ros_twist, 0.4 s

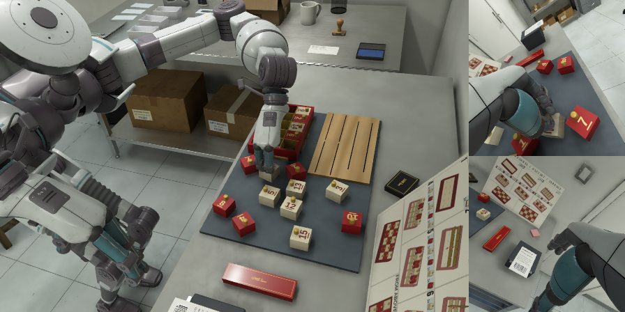R 590 -416 283, -1 0 -100, 100 0 -1, 119, tips 21 -14 152, 30 130 154, 6 130 155. L 696 92 61, 0 1 -100, -18 98 1, 0, tips 21 -47 153, 34 -67 154, 9 -66 154. Base. Camera 957 -644 765, -33 69 -65, 93 36 -9

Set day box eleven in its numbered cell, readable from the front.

right_twist: {linear: {x: 0.000, y: 0.000, z: 0.000}, angular: {x: 0.00, y: 0.00, z: 0.00}}
right_gripper: {position: 0.119}
right_thumb: {thumb_x: 0.000, thumb_y: 0.000, thumb_z: 0.000}
right_index: {index_x: 0.000, index_y: 0.000, index_z: 0.000}
right_middle: {middle_x: 0.000, middle_y: 0.000, middle_z: 0.000}
left_twist: {linear: {x: 0.001, y: 0.002, z: 0.073}, angular: {x: -0.01, y: 0.01, z: 0.02}}
left_gripper: {position: 0.000}
left_thumb: {thumb_x: 0.000, thumb_y: 0.000, thumb_z: 0.000}
left_index: {index_x: 0.000, index_y: 0.000, index_z: 0.000}
left_middle: {middle_x: 0.000, middle_y: 0.000, middle_z: 0.000}
cmd_vel: {linear: {x: 0.000, y: 0.000}, angular: {z: 0.000}}
